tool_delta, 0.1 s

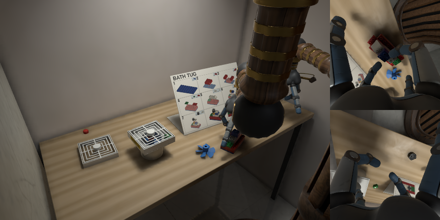R 602 562 1026, 0 100 0, -99 0 -10, 41, tips 0 -30 163, 146 0 158, 0 30 163, -143 0 160. L 315 601 815, 0 100 0, 78 0 -62, 36, tips 0 28 163, 128 0 171, 0 -28 163, -129 0 171. Base. Camera 1432, -1 51 86, 100 2 0

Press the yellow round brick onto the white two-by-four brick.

R500500500500500500501t500500500i499500500m500500500r496500496 L497488470500501499506t500503500i515500489m500496500r486500488 B500500500
